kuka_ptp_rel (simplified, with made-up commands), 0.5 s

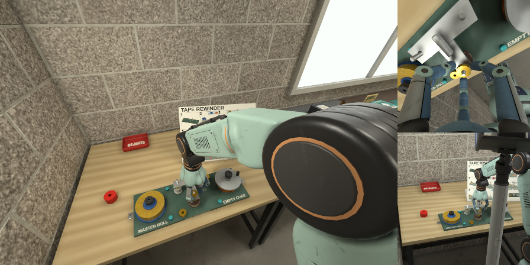R joints -25 19 100 -6 53 168, 424 201 76, -1 -1 -100, -76 -65 1, 35, tips 0 -25 146, 21 13 147, -22 13 147. Torso joints 185. Base. Camera 65 205 619, 81 -5 -58, -6 -100 0

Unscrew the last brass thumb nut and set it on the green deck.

PTP_REL {A1 0.13, A2 0.00, A3 0.17, A4 0.27, A5 -0.31, A6 -1.76}
GRIP(23.4)
SET_thumb({thumb_x 0.0, thumb_y 3.2, thumb_z 0.0})
SET_index({index_x -4.8, index_y -2.4, index_z -0.9})
SET_middle({middle_x 5.5, middle_y -2.8, middle_z -0.9})
